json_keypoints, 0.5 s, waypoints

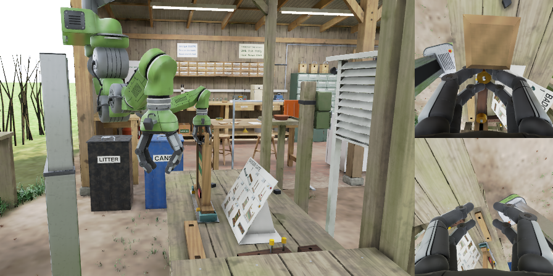R 140 -676 1137, 1 0 -100, -85 53 -1, 34, tips 19 -25 147, 18 25 147, -18 24 146, -18 -25 147. L 573 111 1028, 0 0 -100, 97 -24 0, 2, tips 19 9 146, 18 -9 146, -18 -5 143, -18 12 146. Base. Camera -75 -1495 1364, 38 91 -18, 92 -39 1
{"right": {"points": [138.3, -677.0, 1257.4, 162.5, -690.8, 1137.6, 116.5, -662.0, 1137.2], "thumb": [18.8, -25.2, 146.6], "index": [18.4, 25.0, 146.7], "middle": [-18.4, 24.4, 146.3], "ring": [-18.4, -24.8, 146.7]}, "left": {"points": [572.9, 111.4, 1147.9, 583.5, 108.7, 1027.9, 562.1, 113.9, 1027.9], "thumb": [19.0, 8.9, 146.1], "index": [18.4, -9.2, 146.2], "middle": [-18.4, -4.6, 142.9], "ring": [-18.4, 11.6, 146.4]}, "base": [0.0, 0.0, 0.000]}

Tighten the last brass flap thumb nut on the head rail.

{"right": {"points": [139.2, -676.4, 1257.6, 162.6, -690.6, 1137.6, 116.6, -661.7, 1137.6], "index": [18.4, 25.5, 146.5], "middle": [-18.4, 24.7, 146.4], "ring": [-18.4, -24.3, 146.8]}, "left": {"points": [573.3, 111.4, 1147.7, 599.9, 104.8, 1027.7, 546.6, 117.9, 1027.7], "thumb": [18.3, 26.0, 146.1], "index": [18.4, -25.0, 146.1], "middle": [-18.4, -26.4, 146.3], "ring": [-18.4, 24.1, 146.4]}}
